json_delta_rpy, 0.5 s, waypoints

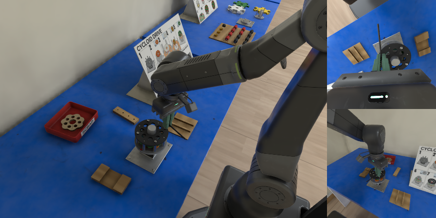R 401 -62 156, -1 0 -100, 37 93 0, 3. Base. Camera 220 444 736, 27 -67 -69, -89 -45 9

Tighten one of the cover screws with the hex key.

{"arm": {"position": {"x": -0.1, "y": 0.0, "z": -1.1}, "rotation": {"roll": -0.3, "pitch": -0.5, "yaw": -1.3}, "grip": 0.17}, "base": {"forward": -0.1, "left": -0.1, "turn_left": 0.0}}
